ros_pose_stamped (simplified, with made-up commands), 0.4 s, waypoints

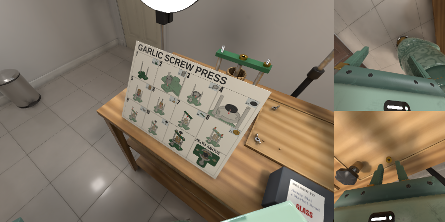R 304 -726 873, 0 0 -100, 91 42 0, 34. L 192 362 656, 0 0 -100, 0 -100 0, 110. Base. Camera 167 -18 1302, 61 -14 -78, -23 -97 0
right_pose: {position: {x: 0.3042, y: -0.7257, z: 0.8734}, orientation: {x: 0.540, y: 0.842, z: 0.000, w: 0.003}}
right_gripper: {position: 0.0336}
left_pose: {position: {x: 0.1923, y: 0.3624, z: 0.6560}, orientation: {x: -1.000, y: -0.002, z: 0.001, w: 0.001}}
left_gripper: {position: 0.1100}
base: {forward: 0.0000, left: 0.0000, turn_left: 0.000}

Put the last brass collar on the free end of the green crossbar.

right_pose: {position: {x: 0.3002, y: -0.7303, z: 0.8722}, orientation: {x: 0.529, y: 0.849, z: 0.000, w: 0.003}}
left_pose: {position: {x: 0.1922, y: 0.3627, z: 0.6560}, orientation: {x: -1.000, y: -0.002, z: 0.002, w: 0.002}}
base: {forward: -0.0002, left: -0.0003, turn_left: 0.001}
